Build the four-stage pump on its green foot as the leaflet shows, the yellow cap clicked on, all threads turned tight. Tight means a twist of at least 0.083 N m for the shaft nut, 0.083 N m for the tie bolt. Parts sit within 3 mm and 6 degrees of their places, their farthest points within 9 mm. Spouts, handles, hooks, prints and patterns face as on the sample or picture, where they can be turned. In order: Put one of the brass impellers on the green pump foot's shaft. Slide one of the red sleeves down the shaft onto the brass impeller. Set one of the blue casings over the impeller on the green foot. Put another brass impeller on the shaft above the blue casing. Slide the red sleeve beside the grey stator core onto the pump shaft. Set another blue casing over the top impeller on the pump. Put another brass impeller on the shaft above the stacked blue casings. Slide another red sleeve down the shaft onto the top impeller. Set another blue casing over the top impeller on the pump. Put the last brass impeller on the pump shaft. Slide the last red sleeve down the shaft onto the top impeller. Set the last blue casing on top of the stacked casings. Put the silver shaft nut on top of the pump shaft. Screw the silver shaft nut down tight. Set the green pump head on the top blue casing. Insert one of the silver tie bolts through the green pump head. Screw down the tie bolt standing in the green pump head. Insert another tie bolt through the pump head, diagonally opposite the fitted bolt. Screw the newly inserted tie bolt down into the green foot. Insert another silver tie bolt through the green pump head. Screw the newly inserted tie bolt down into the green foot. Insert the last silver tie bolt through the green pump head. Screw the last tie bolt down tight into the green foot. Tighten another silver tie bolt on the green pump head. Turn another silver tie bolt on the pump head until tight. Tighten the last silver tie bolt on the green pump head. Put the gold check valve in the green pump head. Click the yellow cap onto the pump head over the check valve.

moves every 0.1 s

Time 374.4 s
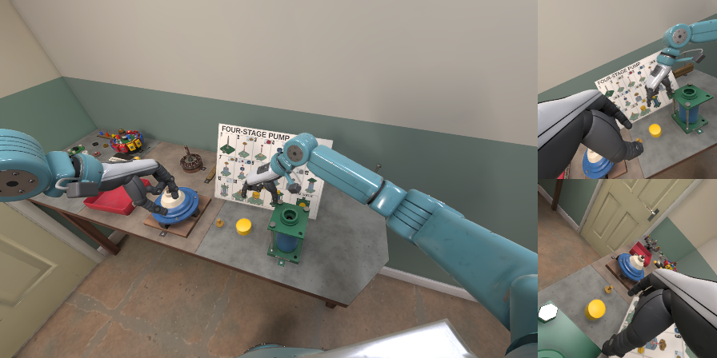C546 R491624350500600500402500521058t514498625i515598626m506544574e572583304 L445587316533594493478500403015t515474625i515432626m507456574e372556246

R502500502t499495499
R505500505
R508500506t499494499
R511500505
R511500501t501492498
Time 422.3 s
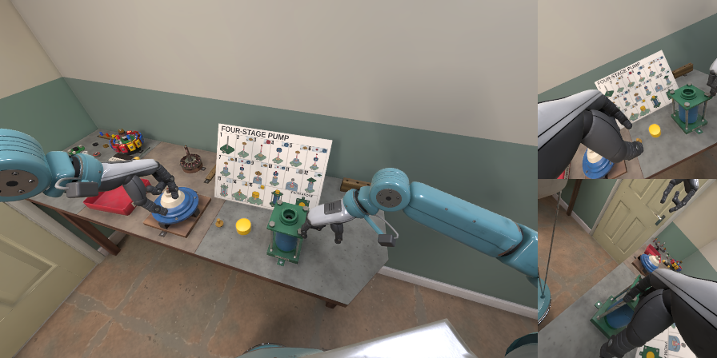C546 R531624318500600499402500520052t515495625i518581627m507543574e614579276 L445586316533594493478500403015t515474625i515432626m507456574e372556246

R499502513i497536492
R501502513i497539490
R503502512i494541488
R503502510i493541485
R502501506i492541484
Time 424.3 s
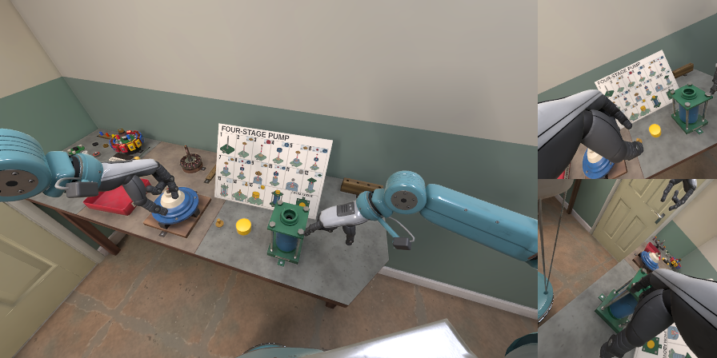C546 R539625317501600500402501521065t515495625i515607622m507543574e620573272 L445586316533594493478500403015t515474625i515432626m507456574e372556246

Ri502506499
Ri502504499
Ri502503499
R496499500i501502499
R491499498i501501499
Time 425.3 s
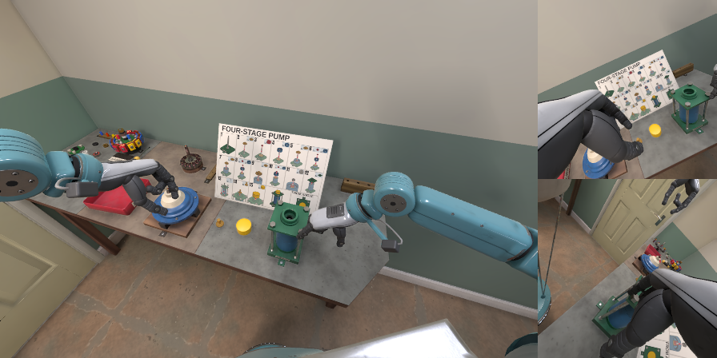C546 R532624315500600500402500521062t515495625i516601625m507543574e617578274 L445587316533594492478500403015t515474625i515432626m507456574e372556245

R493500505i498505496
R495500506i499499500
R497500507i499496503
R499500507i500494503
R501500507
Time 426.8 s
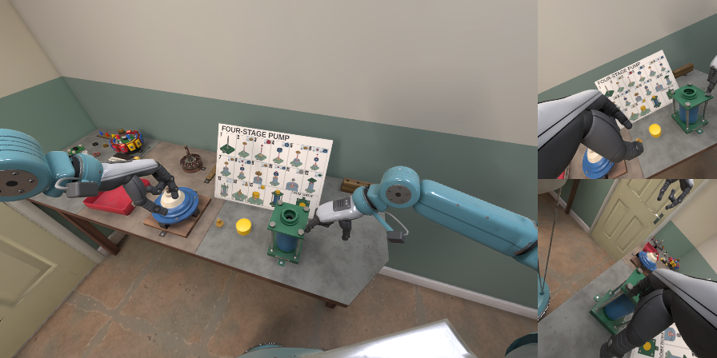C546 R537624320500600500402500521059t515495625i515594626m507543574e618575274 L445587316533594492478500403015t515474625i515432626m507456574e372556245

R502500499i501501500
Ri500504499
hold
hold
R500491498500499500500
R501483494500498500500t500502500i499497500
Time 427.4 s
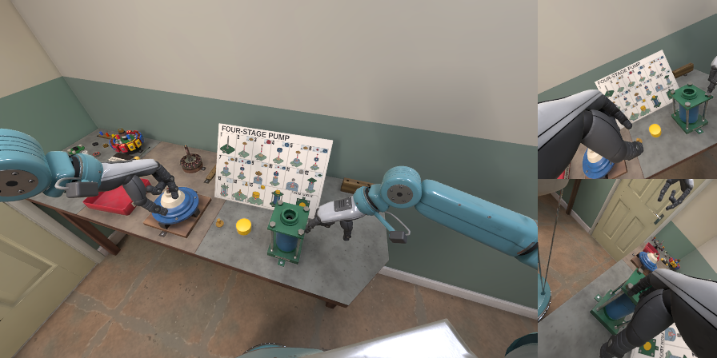C546 R537623319500600500402500520060t515495625i516598625m507543574e619574274 L445587316533594492478500403015t515474625i515432626m507456574e372556245

R504485481500493500500t500507500i499491500
R506492469500488500500t500511500i499488500
R503498469500484500500t500510500i500488500
R496502478500482500500t500510500i500489500
R487503494500481500500t500510500i500488500
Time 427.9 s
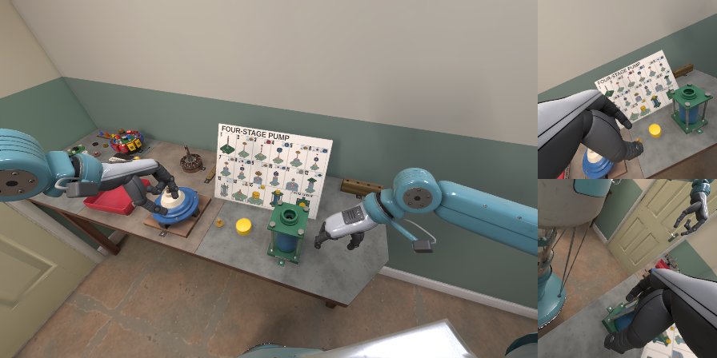C546 R538619307500600501400500498041t515507625i515583625m507543574e622569272 L445586316533594493478500403015t515474625i515432626m507456574e372556246

R480503508500481500500t500509500i500488500
R476502517499483500500t500509500i500488500
R474502521499485500500t500509500i500494500
R475501522500486500500t500509500i500495500
R478501521501488500500t500500499i500496499
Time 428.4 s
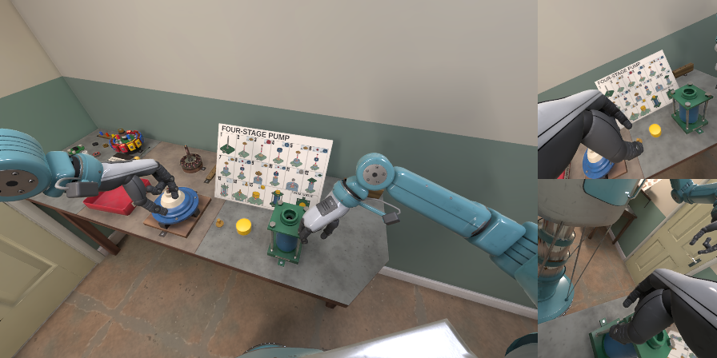C546 R526620315500600500405499468021t515520625i515569626m507543574e606581285 L445587316533594492478500402015t515474625i515432626m507456574e372556245

R482501518501491500500t500504499i501492499m500500499
R487501514500492499500t500504500i500499500m499500500
R493500508500487499500t500505500i500498500
R497500503500480500500t500501500i500504500
R499500500500471500500t500501500
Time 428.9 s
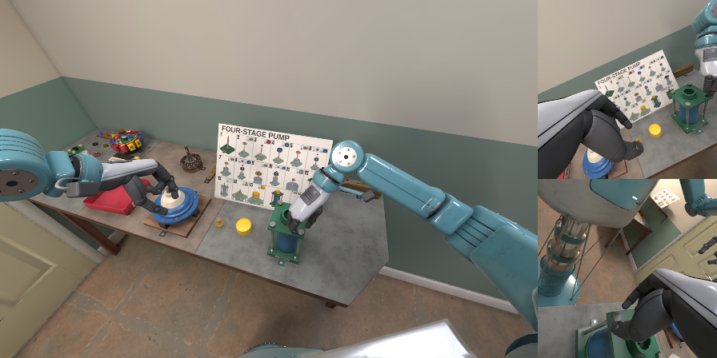C546 R521620321500600500415500447014t515525624i515565625m506543574e594583294 L445586316533594493478500403015t515474625i515432626m507456574e372556245

R500500500500465500500
R500500500500467500500
R500500500500475500500
R500499500500486500500
hold
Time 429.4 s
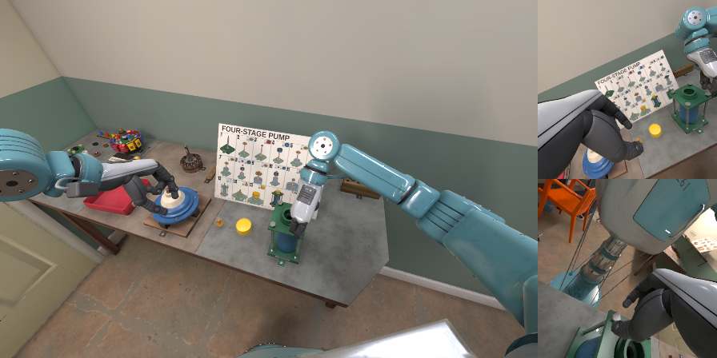C546 R521620321500600500450500413015t515525624i516568625m506543574e584581301 L445587316533594492478500403015t515474625i515432626m507456574e372556245

hold
hold
R501504500501501500500
R501507500501502499500
R501509500
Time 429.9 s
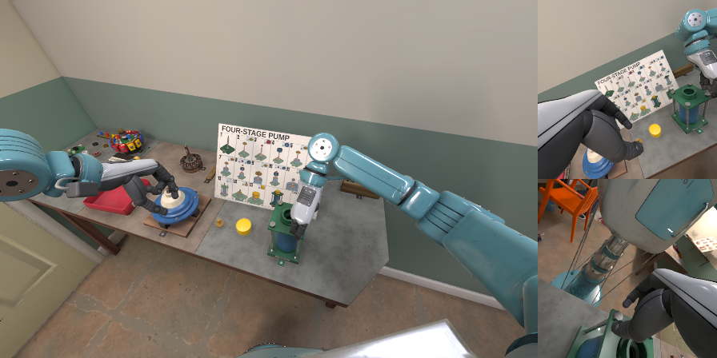C546 R521622321501600501449501414015t515525624i516568625m506543574e584581301 L445586316533594492478500403015t515474625i515432626m507456574e372556245

R500508500500501500500t500503500i500499501
R500506500t500505500i500497501
R500503500t500505500
Rt500505500i500494500
R500502500t500505500i500493500
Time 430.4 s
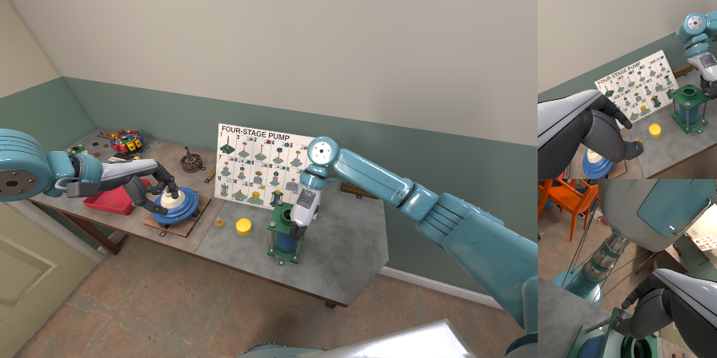C546 R521624321500600501449501414009t515530625i516564626m506543574e584582301 L445587316533594493478500403015t515474625i515432626m507456574e372556245

R500502500500503500500t500505500i500493500
R500502499500508500500t500506500i501493500
R500502499499519500500t500506499i500498499
R500502500499530501500t500503499i500495499
R500503500500537501500t502515495i502484494m501500499
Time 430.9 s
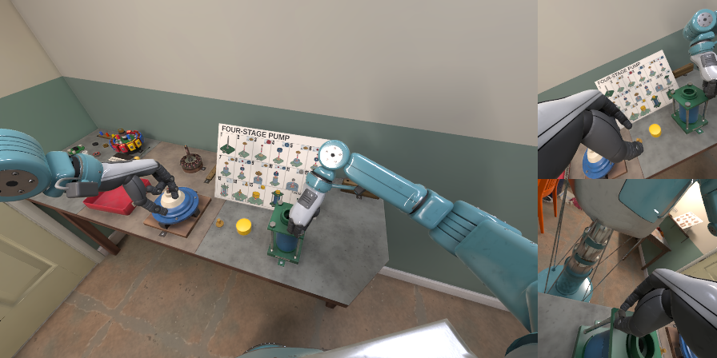C546 R521624321500600501425501434004t514532625i516560626m506543574e590583297 L445587316533594492478500403015t515474625i515432626m507456574e372556245

R501502500500538500500t505526490i505473489m501500497
R501502500500538500500t506534485i507467483
R501502501500536501500m500500497
R501502501500523501500m500500497
R501502500500509500500m500500497
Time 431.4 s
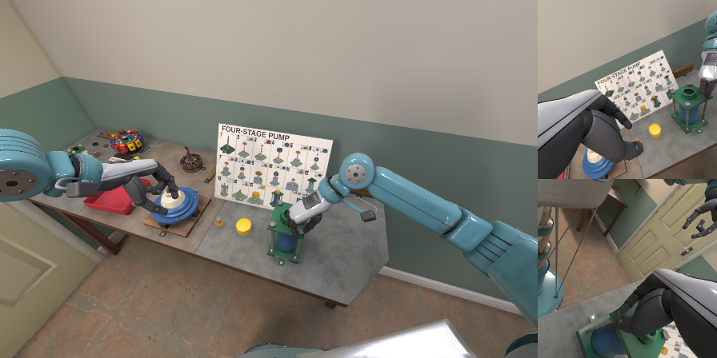C546 R520624321500600501402500482002t513533625i516557626m507543570e601585287 L445586316533594493478500403015t515474625i515432626m507456574e372556246

Rt507533485m500500497
hold
Rm500500497
R501502500500505500500
R501502500500513500500
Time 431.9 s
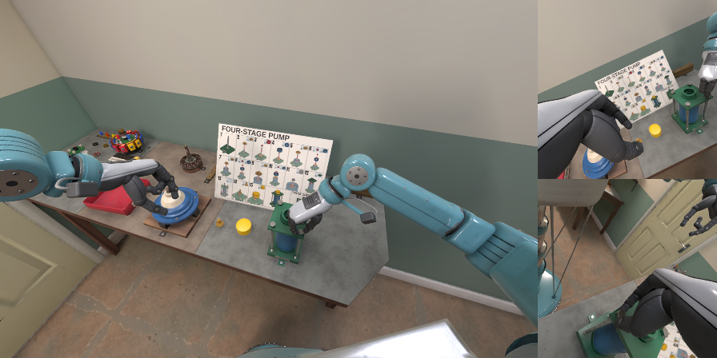C546 R521624321500600501401500487002t513533624i516558626m507544566e601585287 L445587316533594492478500403015t515474625i515432626m507456574e372556245

R501502500500518500500m500500497
R501502500500520499500
R501502500500520499500
R501502500500520500500m500501499
R501502500500521500500
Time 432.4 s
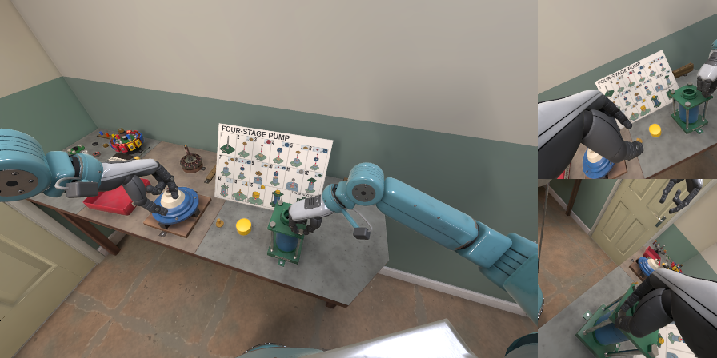C546 R521624321500600501402500522003t513533624i516558626m507544563e605586282 L445587316533594492478500403015t515474625i515432626m507456574e372556246

R501502500500521500500
R501502500500520500500
R501502500500520500500
R501502500500521499500
R501502499500521499500t508533485
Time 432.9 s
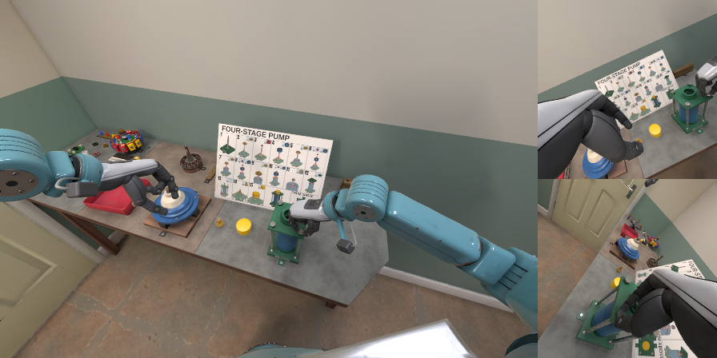C546 R521624321500600501417500556003t513533624i516558626m507545563e605590277 L445586316533594492478500403015t515474625i515432626m507456574e372556246

R501502499500521500500
R501502499500520500500
R501502499500520500500
R501502499499521500500
R501502499499521500500
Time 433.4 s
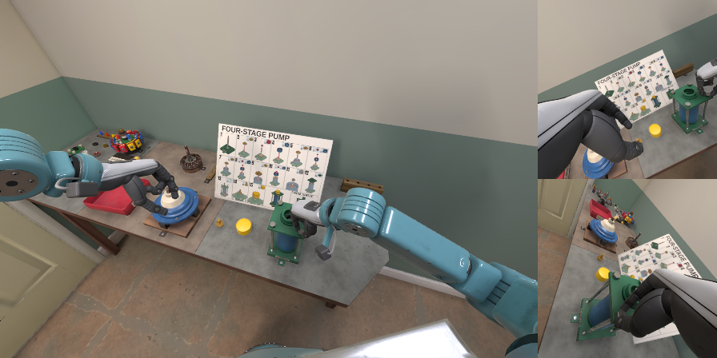C546 R521624321499600501442499581003t514533624i516558626m507545563e600596273 L445587316533594492478500403015t515474625i515432626m507456574e372556245

R501502499500520499500
R501502499500520499500
R501502499500521500500
R501502499499521500500
R500502499499521499500
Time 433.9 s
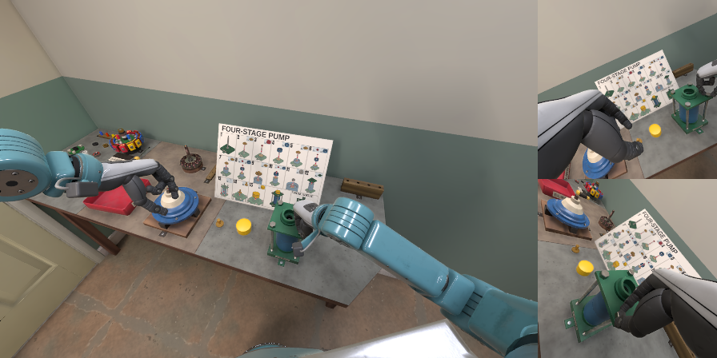C546 R521624321499600501474499597003t514533624i516558626m507545563e591603270 L445587316533594492478500403015t515474625i515432626m507456574e372556245

R500502498500516499500
R501502498500508499500
Rt509533484i506469484
R501502499499501500500
hold
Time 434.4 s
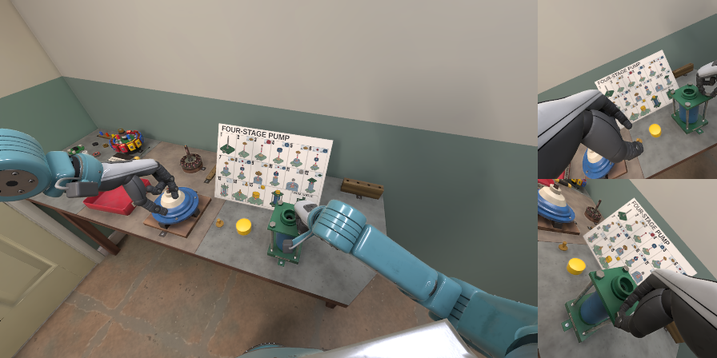C546 R521624321500600501485499599002t514534624i516558626m507545563e586605270 L445586316533594492478500403015t515474625i515432626m507456574e372556245

R500502499499502500500
R500502499500508500500
R500502499500514500500
R500502499499511500500
R500502499499505499500t510532485
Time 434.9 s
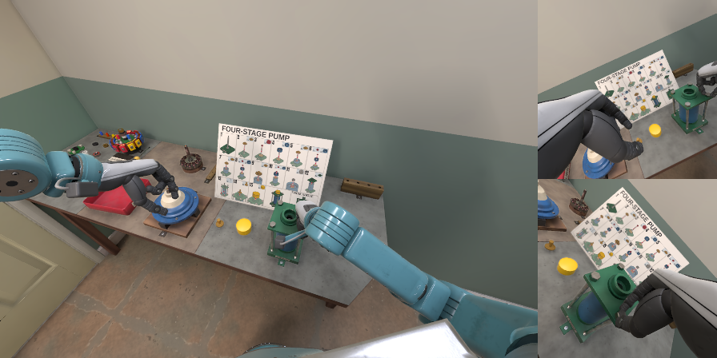C546 R521624321500600501499499600002t513534624i517558626m507545563e582607269 L445587316533594492478500403015t515474625i515432626m507456574e372556245

hold
hold
R500500500500500500500
hold
hold
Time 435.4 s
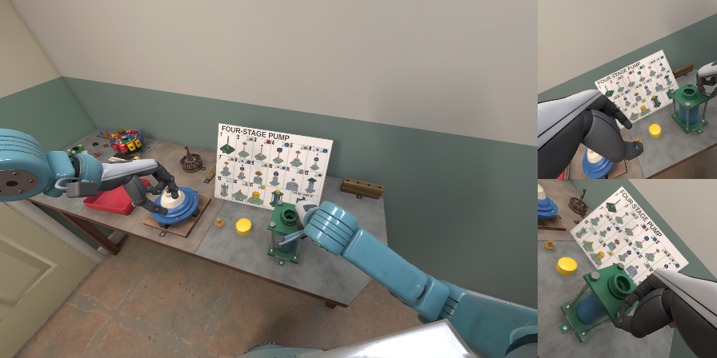C546 R521624321500600501499499600002t514534624i517558626m507545563e582607269 L445586316533594492478500403015t515474625i515432626m507456574e372556245

hold
Rt509528488i504472487
Rt504512497i501488496
Rt500499500i500501500
Rt500499500i500501500
Rt500499500i500502500
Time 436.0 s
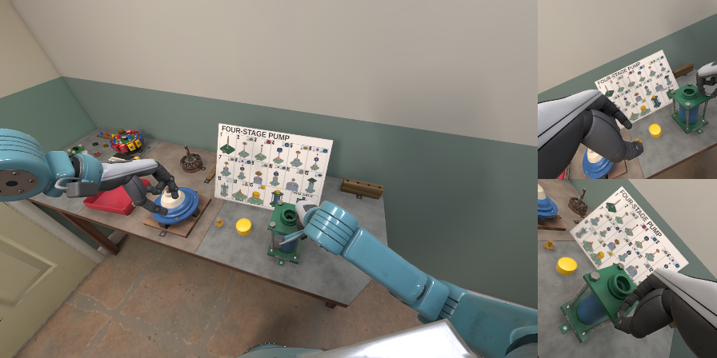C546 R521624321500600501499499600005t513532625i517560626m507545563e582607269 L445586316533594492478500403015t515474625i515432626m507456574e372556245

Rt501499500i500502500
Rt501496499i500504499m500500501
Rt502492499i499509499m500498504
Rt501493500m500499507
Rt501497501i499505500m500498507
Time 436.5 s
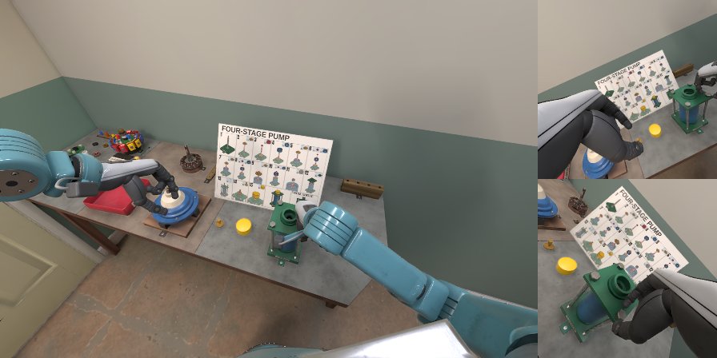C546 R521624321500600501499499600016t515525624i516569625m507543568e582607269 L445586316533594492478500403015t515474625i515432626m507456574e372556245

Ri499500500m499500506
Rm499500505
R500499499m500500502
R500499499499491500500m500501502
R500500499499478500500
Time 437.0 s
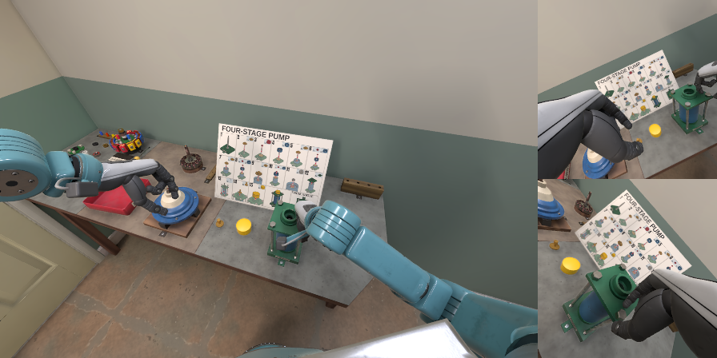C546 R521624321500600500490500599015t515525625i515568625m506543573e583607270 L445587316533594493478500403015t515474625i515432626m507456574e372556245

R501500500500464500500
R501500500500454500500
R500500500500448500500
R500500501500446500500
R500500501499446500500
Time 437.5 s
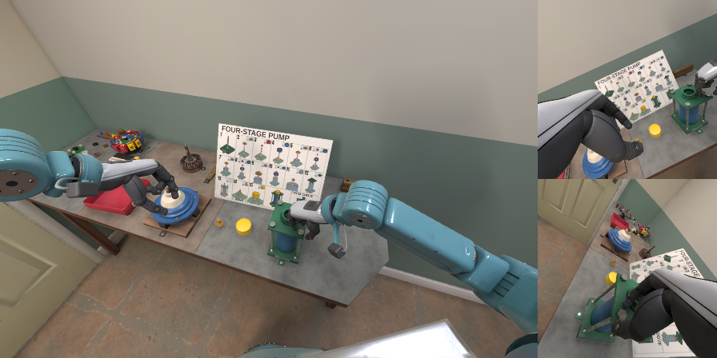C546 R521624321501600501418501557015t515525625i515568625m506543574e603593275 L445586316533594493478500403015t515474625i515432626m507456574e372556245

R500500500499447500500
R500500500499447501500
R500500501499446501500
R500500501499446500500e475497529
R500500500500446500500
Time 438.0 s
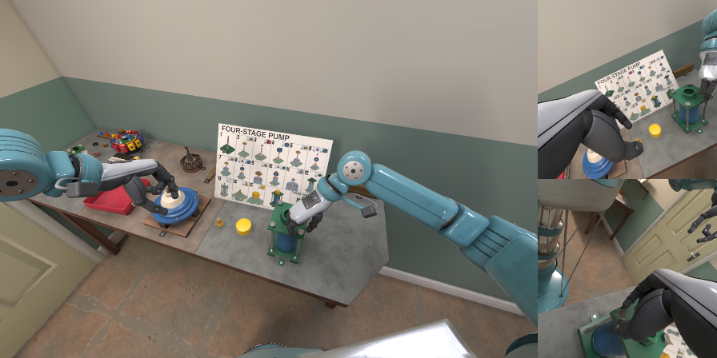C546 R521624321501600501403501474015t515525625i515568625m506543574e600584289 L445586316533594493478500402015t515474625i515432626m507456574e372556245

R499499499500454500500
R499499500500464500500t500503500i500498500
R500500500500478500500t500507500i500495500
R500502500
Rt500506500i500495500
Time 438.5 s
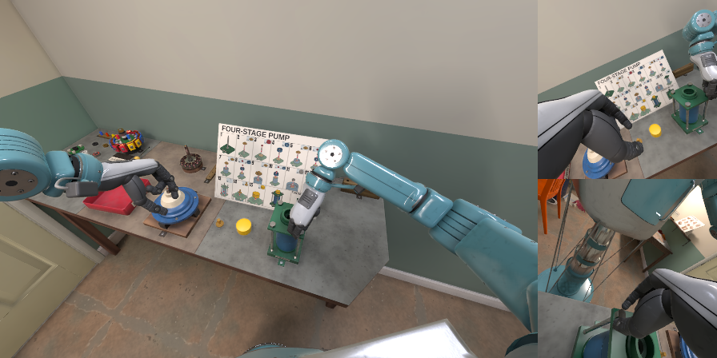C546 R521624321500600501431500427008t515530625i515564625m506543574e589583297 L445586316533594493478500403015t515474625i515432626m507456574e372556245

R500502500t500506500i500495500
Rt500506499i500495500
Rt500507499i500494500
Ri501496499
Rt502518494i503484494m500500498
Rt503529488i505474488m500500497
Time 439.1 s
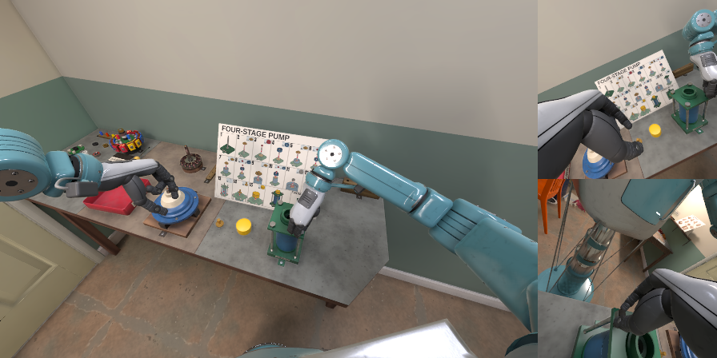C546 R521624321500600501431501427003t515534625i516560626m506544573e589583298 L445586316533594492478500403015t515474625i515432626m507456574e372556246

R500502499500503500500t504534484i506469484
R500502499500510500500m500500497
R500502499500517500500t504533484m500500497
R500502499500520500500m500500497
R500502500500521500500m500500497
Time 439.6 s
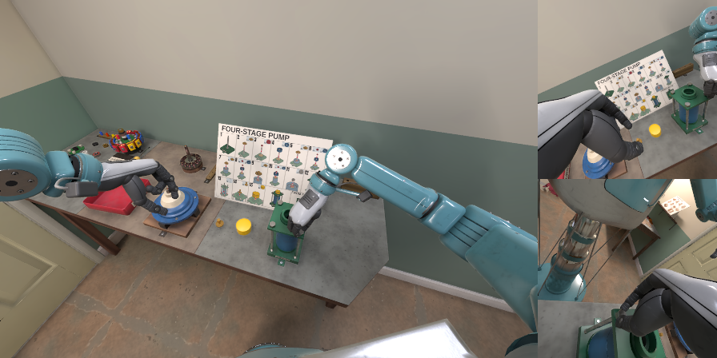C546 R521624321501600501417501445002t512535624i516559625m506544569e593583295 L445586316533594493478500403015t515474625i515432626m507456574e372556246

R499502500500521501500
R499502500500521501500t509533485m500500497
R499501501500521500500
R499501501500521500500t512534485m500500497
R500501502500521501500
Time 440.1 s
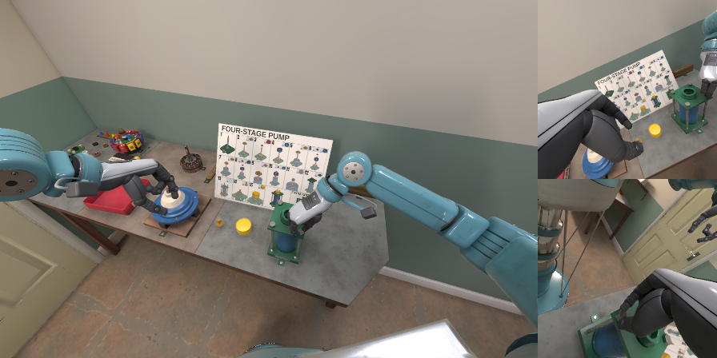C546 R521624321501600500402501478001t507535624i517558625m506544565e600584289 L445586316533594493478500403015t515474625i515432626m507456574e372556246

R500501502500521501500t515534485i505472486m500501497
R500501502501521500500
R500501502501519500500t517534485
R500501502500514501500
R500501502500510501500
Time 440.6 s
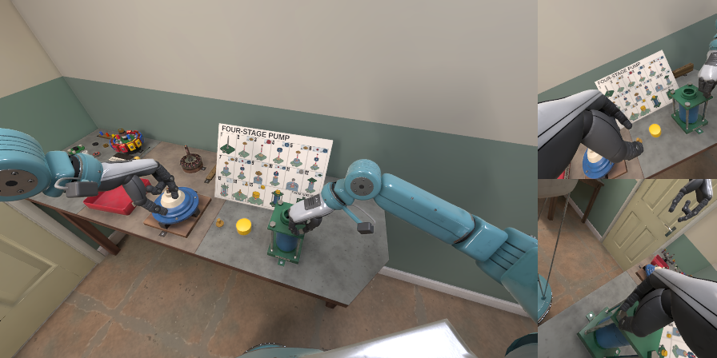C546 R521624320500600500400500507001t507535624i517558625m506545563e604585284 L445586316533594493478500403015t515474625i515432626m507456574e372556246

R500501502501508500500t518534484
R500500501500499500500
Rt520534484
hold
hold
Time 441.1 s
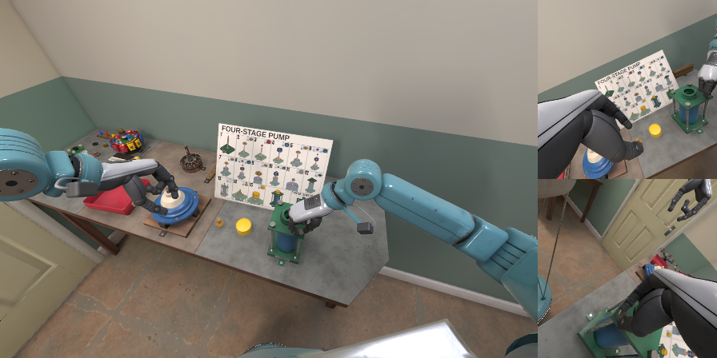C546 R521624320500600500400500507002t509535624i516558625m506545563e604585284 L445586316533594492478500403015t515474625i515432626m507456574e372556245

hold
Rt519535483i505472487
hold
Rt515531486i504476489
Rt507513496i501489496
Rt499499500i499500499
Rt500498500i499501499
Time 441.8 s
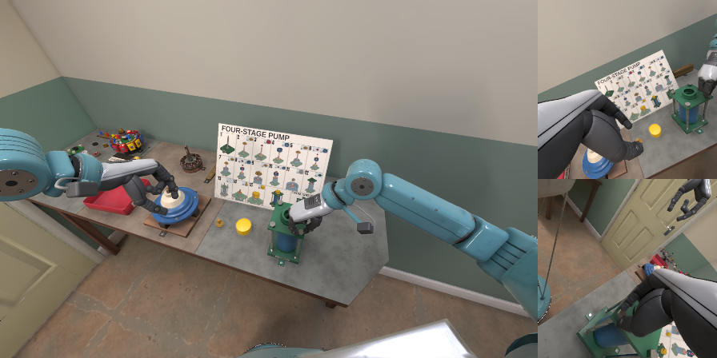C546 R521624321500600500400500507003t510534624i517559625m506545563e604585284 L445586316533594492478500403015t515474625i515432626m507456574e372556245

R500501499500501500500t500498500i499502500
Rt501498500
Rt502496500i500504500m500500501
Rt504492500i499510500m500500502
Rt504494500i499511500m500499507
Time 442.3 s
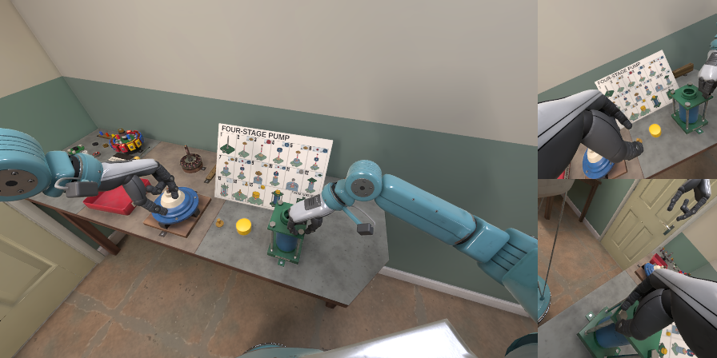C546 R521624320500600500400500508011t511528624i516563625m506545563e605585283 L445586316533594493478500403015t515474625i515432626m507456574e372556246

Rt504497500i499511500m500499505
R500500501m500499508
R499493501500499500500m500500506
R499483502500498500500m500500505
R496479507500494500500i500496501
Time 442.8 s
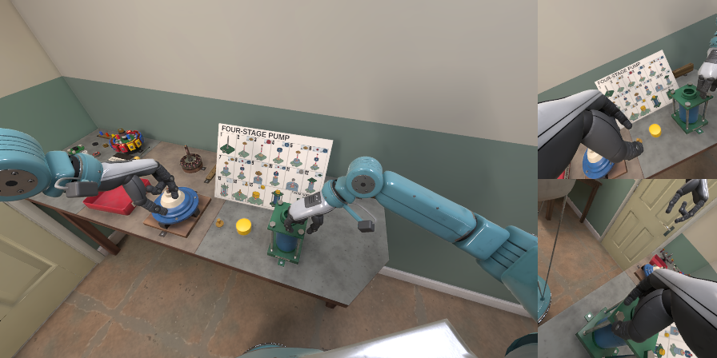C546 R521621321500600500400500506019t515525624i515574625m506544573e604584285 L445586316533594492478500403015t515474625i515432626m507456574e372556245

R493482514500489500500i500494501
R490486519500485500500i500494500
R489490522500482500500
R489494522500481500500
R489497522500481500500
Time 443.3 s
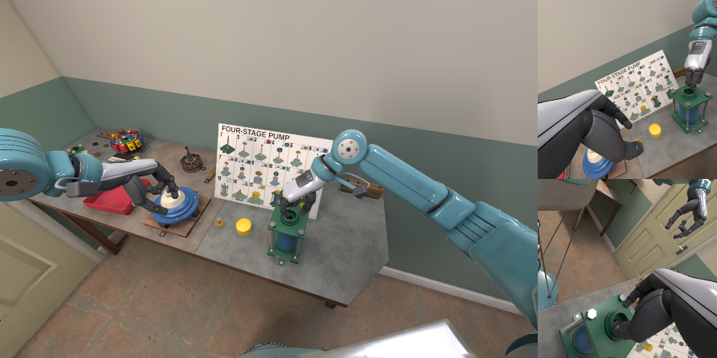C546 R516614330500600500402500479015t515525624i515568625m506544574e593582296 L445586316533594492478500402015t515474625i515432626m507456574e372556245

R489502522500481500500
R489506522500482500500
R490508519500483500500
R491509517501484500500
R492509515501486500500
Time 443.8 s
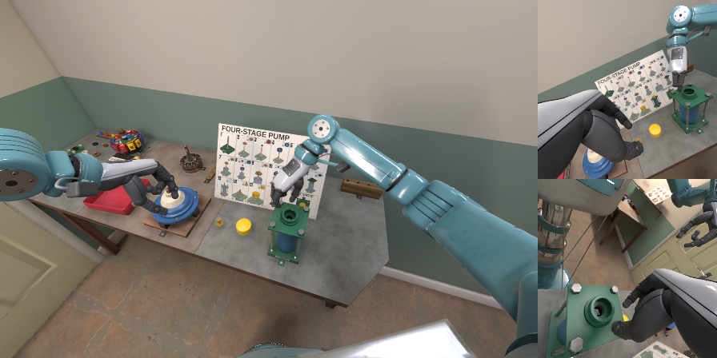C546 R510617341500600500414500449015t515525624i515568625m506544574e577578306 L445586316533594493478500402015t515474625i515432626m507456574e372556245

R493509514500488500500
R495508511500490500500
R496506509501492500500
R498503505501488500500
R499501502500481499500
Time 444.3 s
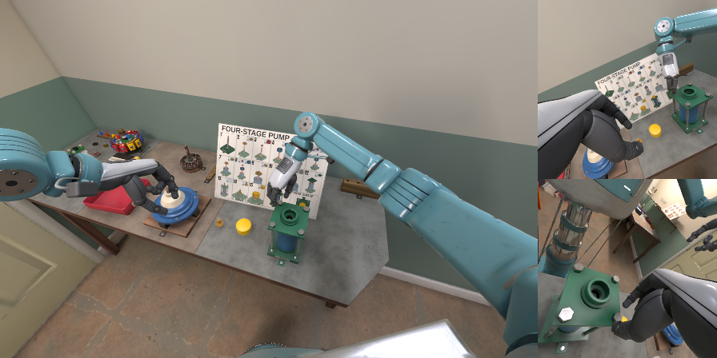C546 R508621346499600500426499432015t515525624i515568625m506544574e566575310 L445586316533594493478500403015t515474625i515432626m507456574e372556245

R499500501500472499500
R499500500501464500500
R500500499500465500500e466476509
R500499500500472500500
R501499501500483500500e483485503
